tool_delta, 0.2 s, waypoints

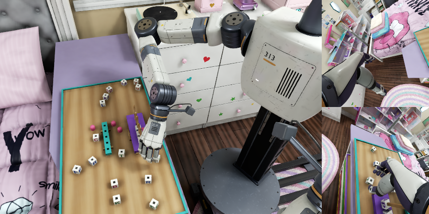R -8 741 486, 0 100 0, -32 0 -95, 42, tips 15 18 124, 21 75 125, 4 76 125, -13 76 122, -28 78 109. L 177 453 105, 0 100 0, 77 0 64, 96, tips 15 12 123, 21 -106 124, 4 -106 125, -13 -107 122, -28 -104 102. Base. Camera 1546, 1 72 70, 100 -1 0

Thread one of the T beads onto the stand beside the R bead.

R500500514500500502487t500509500i500491500m500491500r500490500l500492500 L500500500 B499500500
